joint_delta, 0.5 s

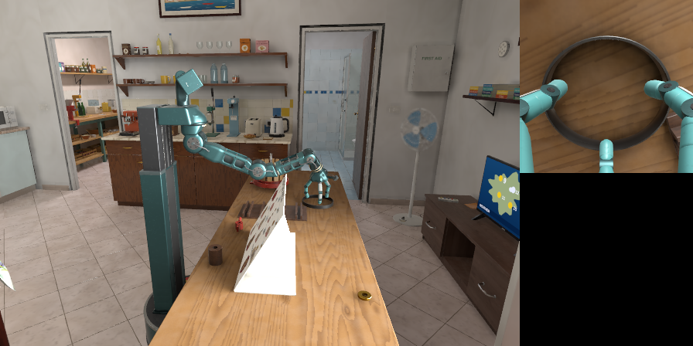R joints -4 59 54 19 -77 152, 704 78 34, 0 0 -100, -83 -55 0, 101, tips 0 -60 153, 50 29 153, -51 29 153. Torso joints 548. Base. Camera 530 -1554 635, -8 96 -28, 100 8 0

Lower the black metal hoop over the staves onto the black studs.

R500500500500500500547t500468495i531518494m469518494 B500500500
